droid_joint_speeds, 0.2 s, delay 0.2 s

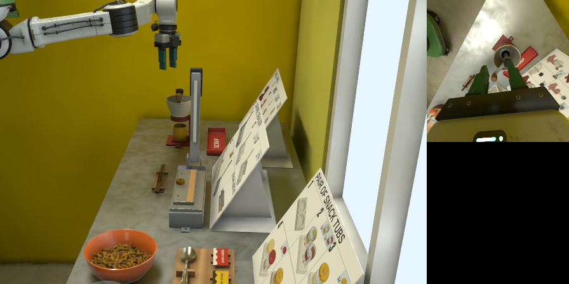R joints 28 98 -92 78 98 -90 128, 963 50 311, 0 0 -100, 98 20 0, 42. Torso joints 463. Base. Camera -92 -1597 790, 57 73 -38, 79 -61 2

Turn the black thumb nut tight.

done
